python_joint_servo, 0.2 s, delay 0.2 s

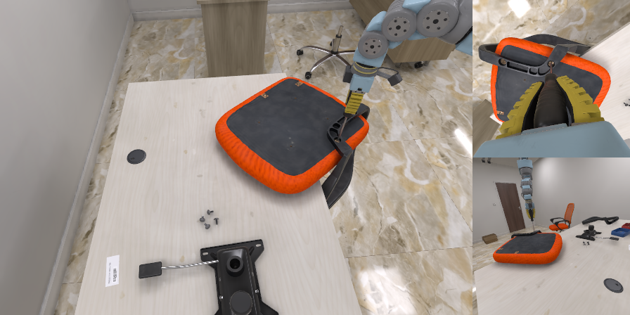R joints 6 22 -1 9 -1 -33 -12, 792 -65 246, 0 0 -100, -12 99 0, 17. Torso joints 428. Base. Camera 839 695 854, 26 -57 -78, -92 -39 -2
arm.servo_j([0.112, 0.378, -0.013, 0.152, -0.013, -0.582, -0.213])
arm.gripper.move(0.017)
torso.move(0.428)
base.move(0.000, 0.000, 0.000)

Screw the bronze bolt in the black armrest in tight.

arm.servo_j([0.123, 0.378, -0.021, 0.151, -0.023, -0.581, -0.338])
arm.gripper.move(0.004)
